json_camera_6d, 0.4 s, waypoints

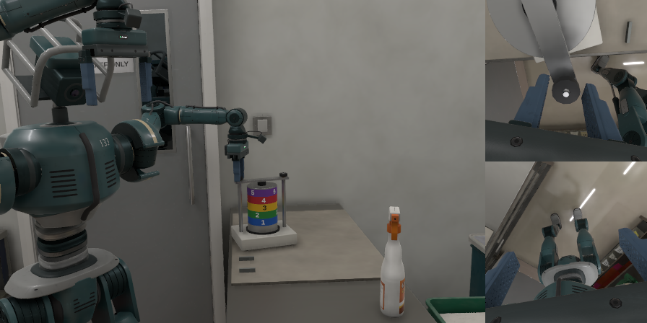R -228 -120 859, 4 98 18, -64 16 -75, 110. L -12 53 1612, 3 98 18, -28 18 -94, 37. Base. Camera 601, -3 -98 -18
{"right": {"position": [-0.228, -0.120, 0.859], "rotation": [0.767, 0.089, -0.635, -0.641, 0.161, -0.751], "gripper": 0.110}, "left": {"position": [-0.012, 0.053, 1.612], "rotation": [0.961, 0.017, -0.277, -0.275, 0.183, -0.944], "gripper": 0.037}, "base": [0.000, 0.000, 0.000]}

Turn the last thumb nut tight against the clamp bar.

{"right": {"position": [-0.228, -0.120, 0.859], "rotation": [0.767, 0.089, -0.635, -0.641, 0.161, -0.751], "gripper": 0.110}, "left": {"position": [-0.012, 0.053, 1.612], "rotation": [0.808, -0.134, 0.573, 0.588, 0.128, -0.799], "gripper": 0.037}, "base": [0.000, 0.000, 0.000]}
